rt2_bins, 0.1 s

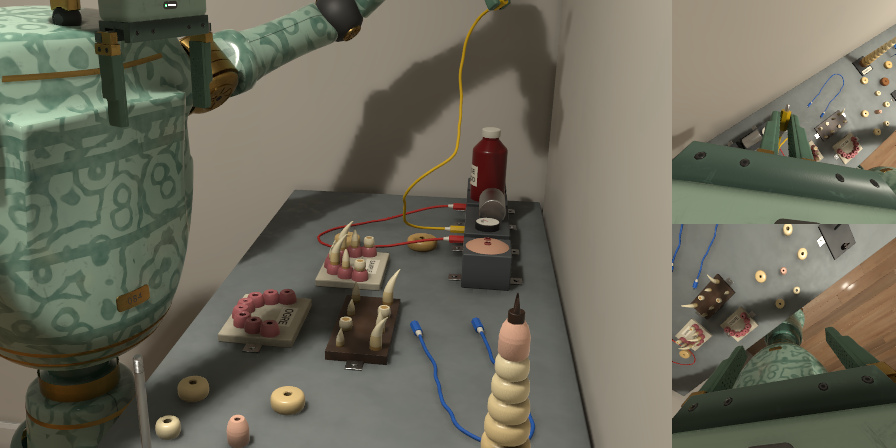R 338 -84 376, 0 0 -100, 0 -100 0, 110. L 450 531 456, 55 -21 -81, -35 -94 0, 13. Base. Camera 978 -662 542, -54 77 -34, 82 58 0

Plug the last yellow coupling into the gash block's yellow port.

0 128 128 128 128 128 128 0 113 140 126 129 126 139 254 128 128 128
